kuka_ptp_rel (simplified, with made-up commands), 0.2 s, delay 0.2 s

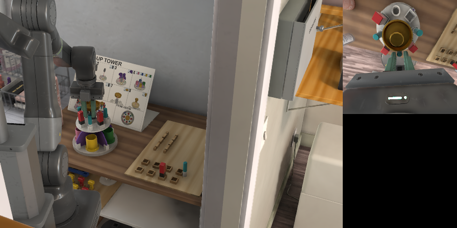R joints -4 22 105 0 53 2, 434 -38 170, 0 1 -100, 3 -100 -1, 19. Torso joints 381. Base. Camera -1002 -455 1126, 84 7 -55, 9 -100 1

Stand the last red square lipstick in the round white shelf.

PTP_REL {A1 4.00, A2 -1.78, A3 0.54, A4 0.07, A5 1.26, A6 -10.35}
GRIP(25.6)
